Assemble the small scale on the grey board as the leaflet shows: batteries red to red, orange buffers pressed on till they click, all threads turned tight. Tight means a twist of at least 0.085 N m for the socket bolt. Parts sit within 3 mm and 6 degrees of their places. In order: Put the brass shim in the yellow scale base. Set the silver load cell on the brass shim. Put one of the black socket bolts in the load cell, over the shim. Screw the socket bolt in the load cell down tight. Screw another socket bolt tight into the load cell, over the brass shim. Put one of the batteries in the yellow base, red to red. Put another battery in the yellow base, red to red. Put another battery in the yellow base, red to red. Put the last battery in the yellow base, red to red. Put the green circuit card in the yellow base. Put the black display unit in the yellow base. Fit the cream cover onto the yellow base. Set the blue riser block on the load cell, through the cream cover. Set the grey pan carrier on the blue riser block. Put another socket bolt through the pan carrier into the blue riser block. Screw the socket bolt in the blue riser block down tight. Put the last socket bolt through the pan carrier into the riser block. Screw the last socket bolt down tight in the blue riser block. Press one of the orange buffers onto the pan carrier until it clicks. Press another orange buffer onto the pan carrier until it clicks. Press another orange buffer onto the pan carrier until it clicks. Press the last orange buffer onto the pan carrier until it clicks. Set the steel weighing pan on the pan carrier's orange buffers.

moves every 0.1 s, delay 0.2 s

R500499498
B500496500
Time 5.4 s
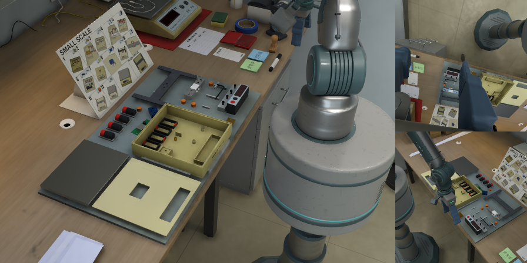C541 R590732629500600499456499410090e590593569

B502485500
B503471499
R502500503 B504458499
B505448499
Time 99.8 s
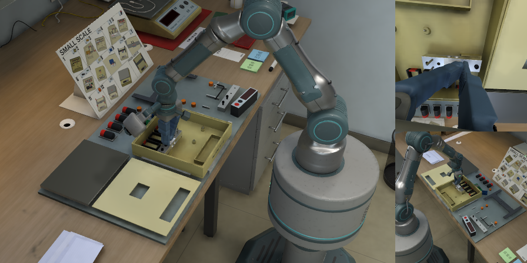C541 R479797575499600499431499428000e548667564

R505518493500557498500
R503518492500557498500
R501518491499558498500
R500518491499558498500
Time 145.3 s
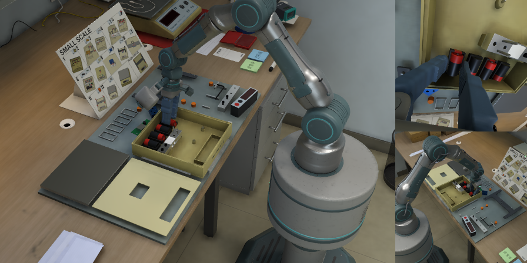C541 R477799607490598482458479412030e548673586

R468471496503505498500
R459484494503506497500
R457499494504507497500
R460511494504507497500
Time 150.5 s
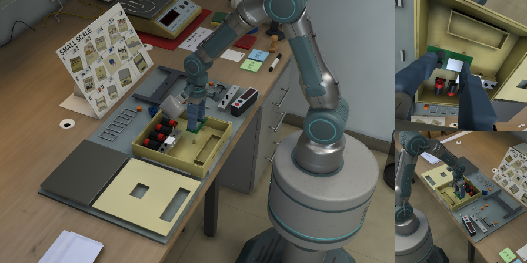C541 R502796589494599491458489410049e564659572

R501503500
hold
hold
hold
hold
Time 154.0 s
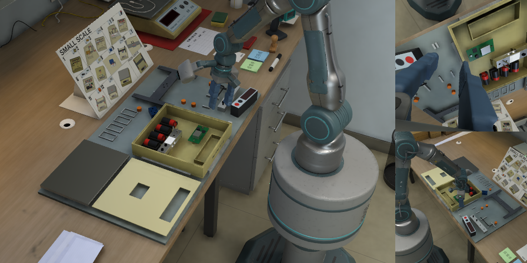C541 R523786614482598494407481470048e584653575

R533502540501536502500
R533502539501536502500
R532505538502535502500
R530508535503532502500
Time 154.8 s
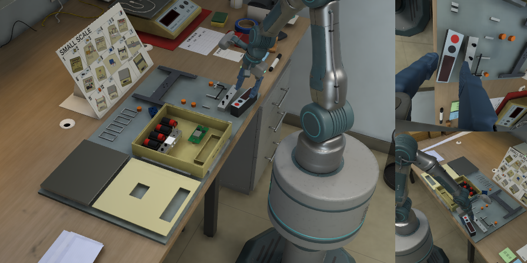C541 R546792644477596515422473556048e589654584

hold
hold
hold
hold
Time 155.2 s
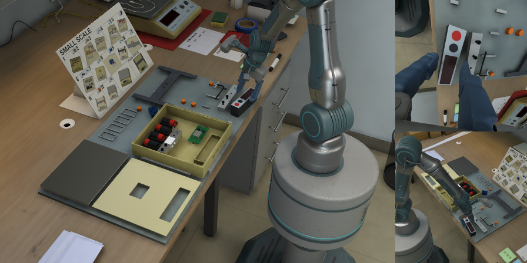C541 R547794644478596516422473557048e589655585

R500499498
hold
hold
hold
hold
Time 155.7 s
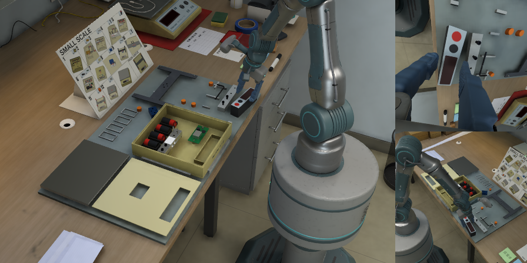C541 R547794644478596516422473557048e588655585

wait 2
R500504499
R501510498
R501512498
R501509499
R501505499
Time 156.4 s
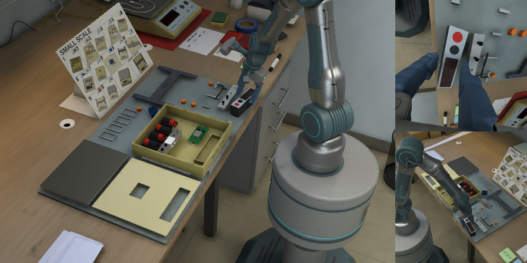C541 R547798644478596516422473557048e587656587

R501503498
R501501498
hold
hold
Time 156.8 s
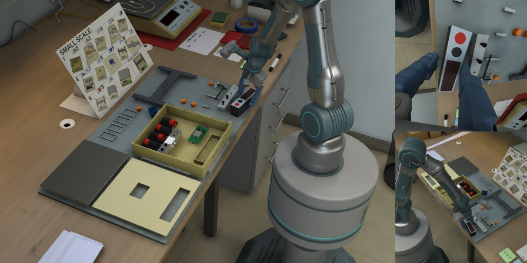C541 R547800644478596516422473557048e586657589

R501499499501499500460
R501499499501499500460
R500499499500500500460
R500499499500500500460
R500499499500500500500
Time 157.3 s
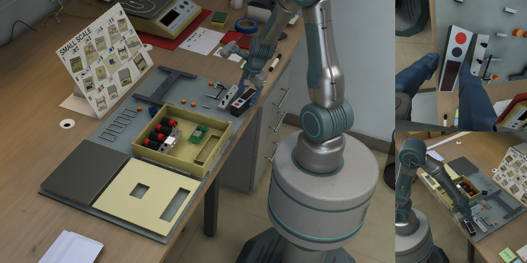C541 R547800644478596516422473556040e586657589

hold
hold
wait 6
R499485496500497500500
R497472492500491500500
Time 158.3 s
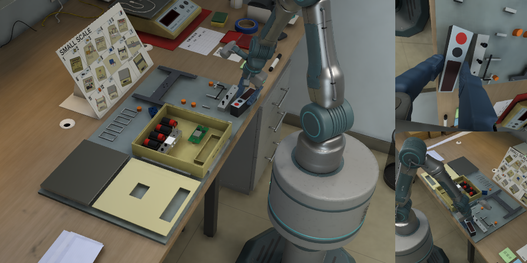C541 R547800644478596516422473556036e586657589

R494469483501480501500
R489476475501469501500
R487484471500463501500
R486489470500461502500
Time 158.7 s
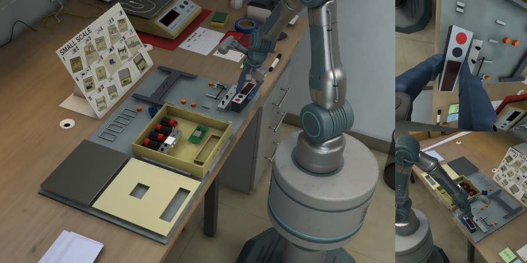C541 R545790639475596512412472538036e591653579

R487491469500461502500
R487490469499462502500
R488490469499462502500
R488491469499461501500
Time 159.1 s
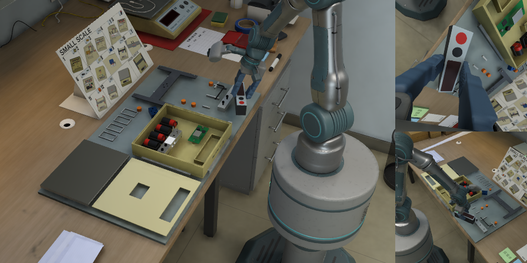C541 R539786627471596497406471485036e592652575

R489491469499461501500
R489491469498462501500
R489491469498462501500
R489492470498461501500
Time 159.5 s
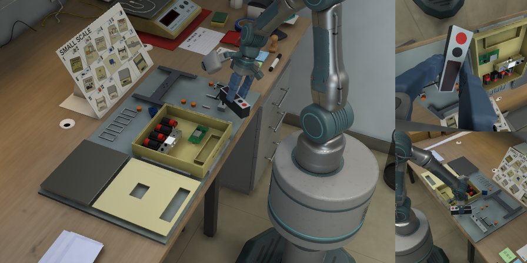C541 R534782614476595481429469437036e590652574

R489491470498461501500
R490491470498462501500
R491491470498462501500
R491491471498462500500
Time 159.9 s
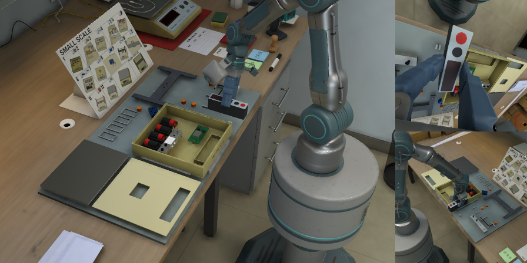C541 R529779602489594469475467409036e586652573

R490491471498462500500
R490491472498462500500
R491491473498463499500
R491493473498463499500
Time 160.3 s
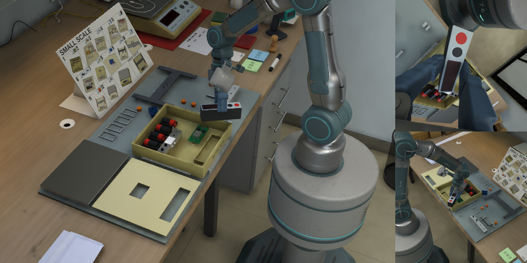C541 R525775590508594466528465411036e580653571

R491499473498462499500
R491506474499463499500
R492521479499470499500
R494532485499479500500
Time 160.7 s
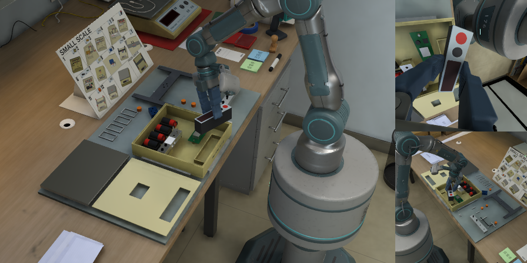C541 R521774579527593474571462440036e572655567

R498533492499489500500
R501525497
R502513500
R501504500500500501500
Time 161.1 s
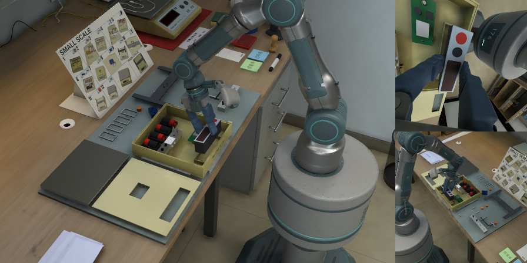C541 R519785573535592481584461462036e563659567

hold
hold
hold
hold
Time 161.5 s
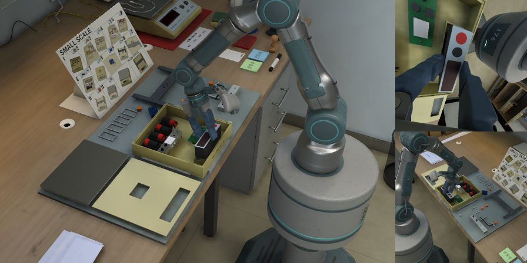C541 R519789573534592481584461462036e560660567

R501498501
R501498502
hold
hold
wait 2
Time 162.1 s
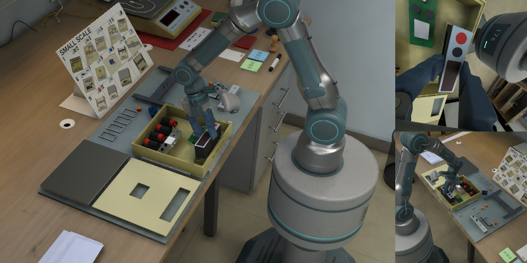C541 R519789573534592481584461462036e561660568

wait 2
R501502499
R501504499
R501505500
R501505501
R501503502
R500501503501500501500
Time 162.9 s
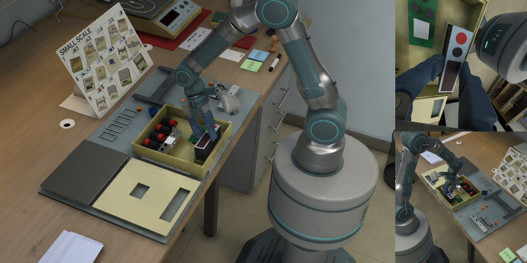C541 R519791573534592481584461462036e559661568

R502502502505500505500
R504505499507500508500
R503507498506500507500
R502507499
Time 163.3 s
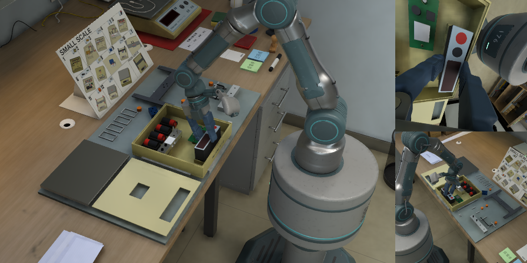C541 R519793574530594485586466461036e562659566

R501506499
R501504499
hold
hold
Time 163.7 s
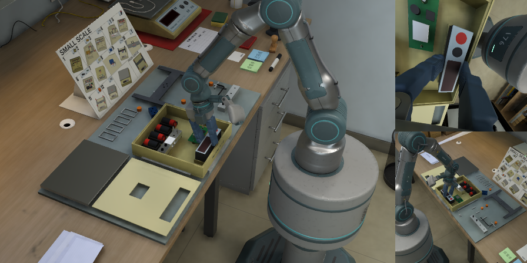C541 R520796573526596488587471460036e561660566

R501499500
hold
R501499500500500500510
R501499500500500500506
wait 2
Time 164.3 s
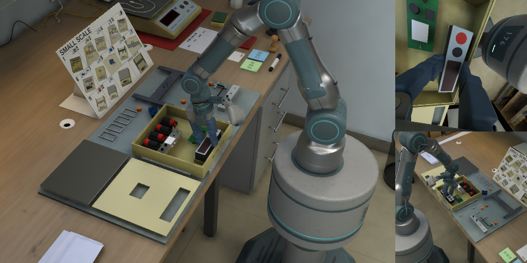C541 R520797573526596488587471460036e561660566

hold
hold
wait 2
R500486499500501500500
R497475495500504501478
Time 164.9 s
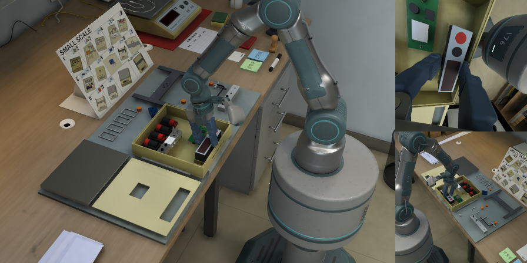C541 R520797573526596488587471460042e561660566

R484477485501513502500
R469487474501523502500
R460497468501528502500
R459503467502530503500
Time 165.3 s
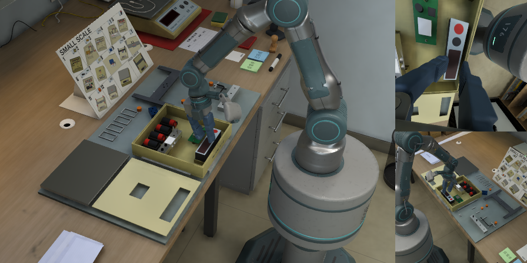C541 R513789567522596485578474444020e564658563

R459506467502530503500
R458505467502530503500
R458505467502531503500
R459505467502531503500
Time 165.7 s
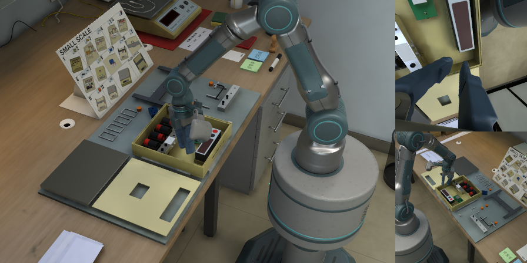C541 R495791553512598482547479415020e556661559

R459506468503530502500
R459506468503530502500
R459505468503531502500
R460505468503531501500
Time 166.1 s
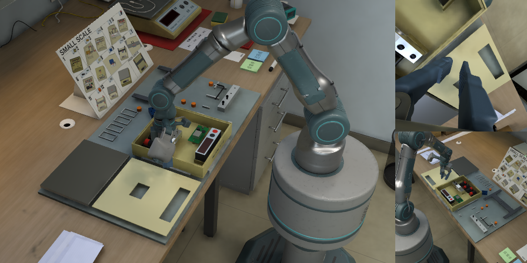C541 R477794539502599485505485401020e548667552

R461508470503529501500
R465511473502526500500
R477516482501517501500
R490518493500508501500
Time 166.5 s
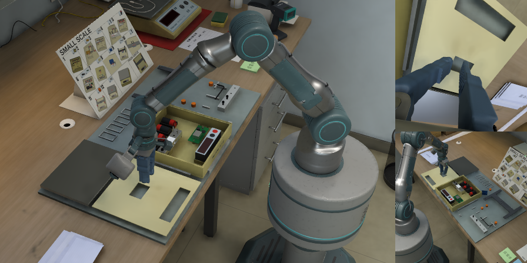C541 R461798526498600490464490407020e538675544

R499512499
hold
R501499500
hold
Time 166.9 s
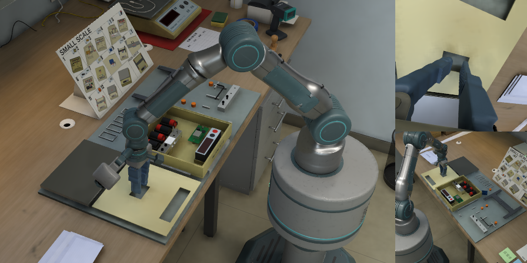C541 R458803524496600491457490410020e534679543

hold
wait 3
R501505501
R501512501
R501515501
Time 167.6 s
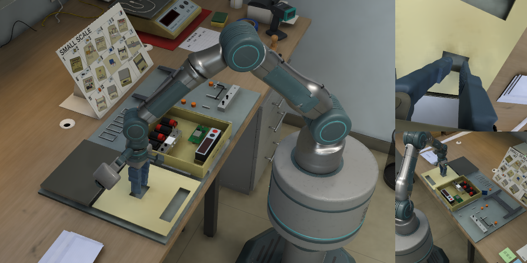C541 R458803524496599491457490410020e534679543

R501512500
R501506501
R501500501500500501513
R501498500
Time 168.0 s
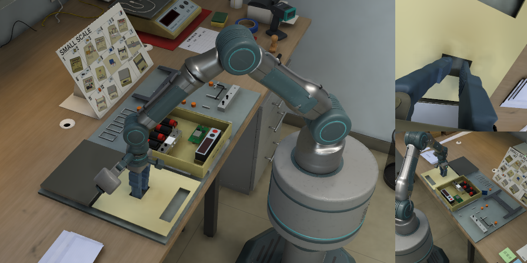C541 R458809524496600491457490410020e531682542

R501498498
hold
hold
hold
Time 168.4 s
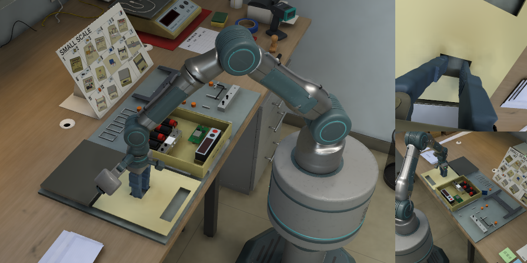C541 R458809524496599491457490410029e532681542

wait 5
R501484501
R502468504
R506456513501500500500
R512457524501500499500
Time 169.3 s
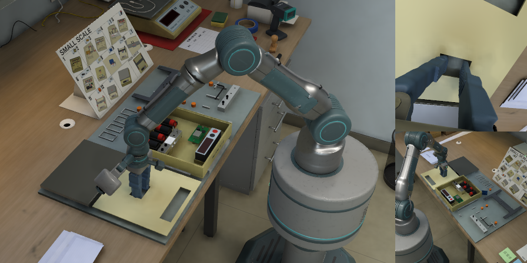C541 R457806524495599491458490410029e535678543

R518468537
R522481547500500498500
R524490551
R524493551501500498500
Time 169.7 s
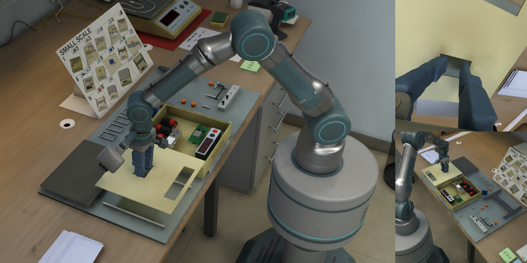C541 R463791536496600492458491410029e544669550

R524494551
R524494551501500498500
R524494552
R524494552501500498500
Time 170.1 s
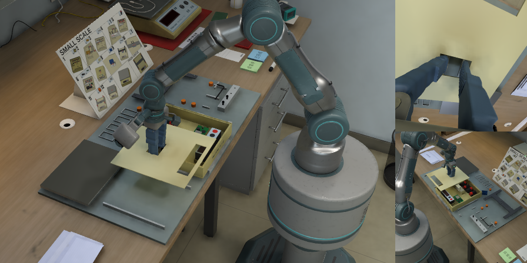C541 R472788558498600492458492410029e551665559

R525496551
R523500547501500498500
R515509533
R507517516
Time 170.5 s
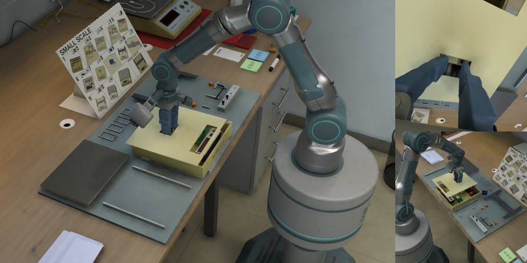C541 R481787577500600492458492410029e555663566

R503514504
hold
hold
hold
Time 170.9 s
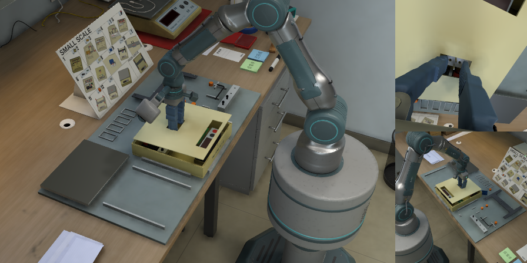C541 R485792586501600492457493410029e554664570

hold
hold
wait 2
R501504501
R501509501
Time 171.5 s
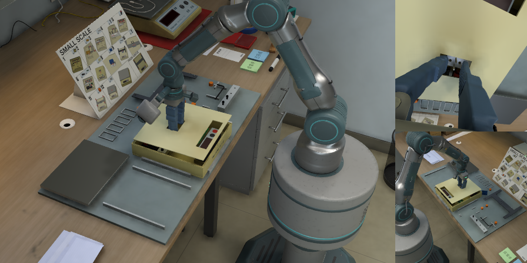C541 R485792586501600492457494410029e554664570

R501510500
R501506500
R501503500
R501501500
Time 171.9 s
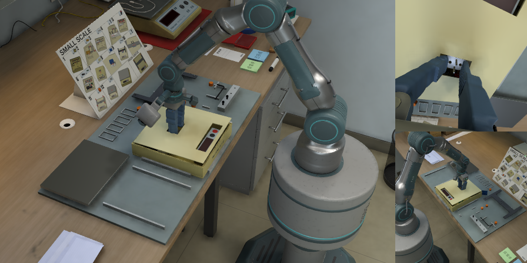C541 R485796586501600492457494410029e552666571

R500500500
R499499499
R497499499
R497499498500501501500
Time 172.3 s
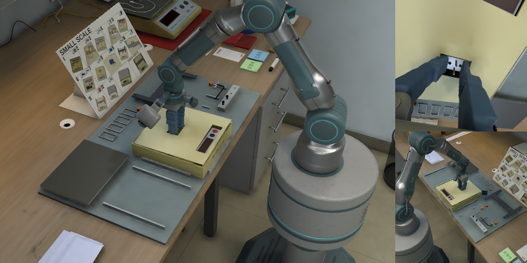C541 R485797586501600492457493410029e551666571

R498501499500501502500
R498502500499500503500
R498502500499501504500
R499502500499501503500
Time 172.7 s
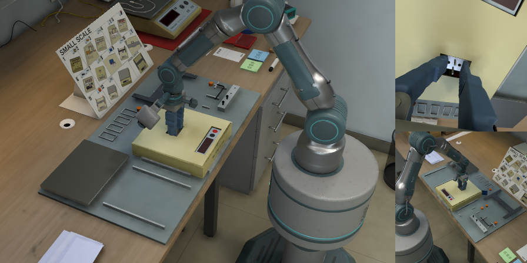C541 R484798585499600492458492410029e551667571

R502501501
R504500501
R503500501
R501500500500500501500
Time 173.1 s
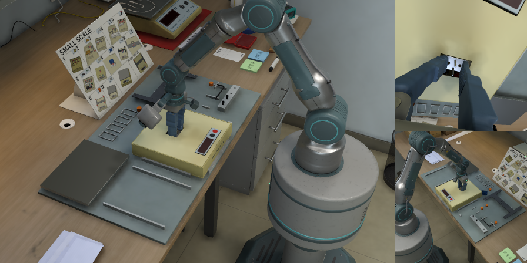C541 R484798586496600491457490410029e551666572

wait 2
R501500500500500501490
R501500500500500501490
R501500500499500501490
hold
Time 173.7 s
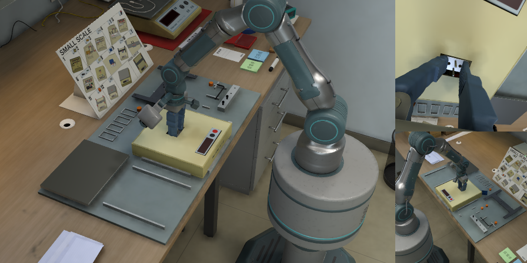C541 R484798586496600491457490410029e551666572

R500501499500500500500
hold
hold
hold
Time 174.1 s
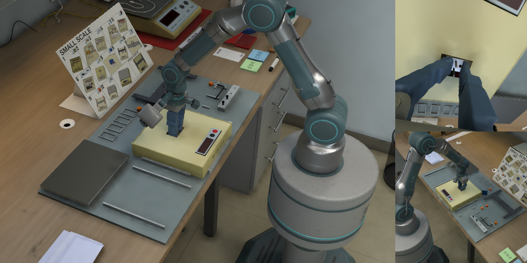C541 R485798586496599490457489410019e551666572

R500500499500500501503
hold
hold
R501492501
R502482502
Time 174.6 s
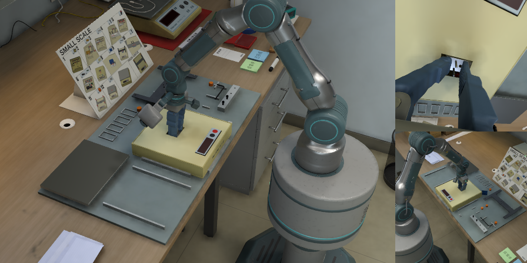C541 R484798586495599490457489410022e552666572

R501466502500498500500
R500456504500494500500
R497458511500482500500
R494468519500471500519
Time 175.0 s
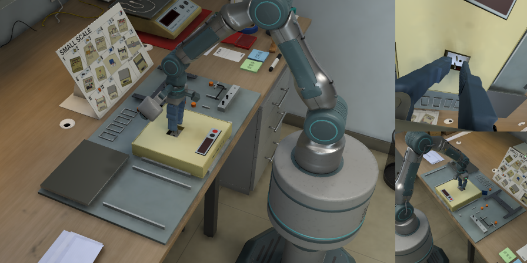C541 R484786587496599490461489409022e558662570

R492481523500465500500
R492491524500463499500
R493498524500462499500
R493501524499462499500
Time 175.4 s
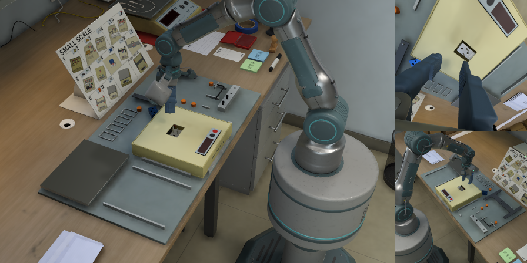C541 R481777596500599489508489401041e557663573

R493502524500463500500
R493503524500463500500
R493503523500463500500
R492504524501463500500
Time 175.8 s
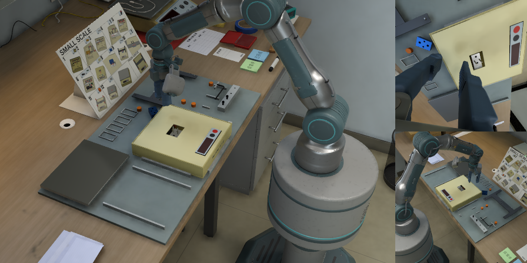C541 R477778606507599490559488421041e550668579

R492503524501463500500
R492503524501463499500
R492505524501463499500
R492508524501463499500
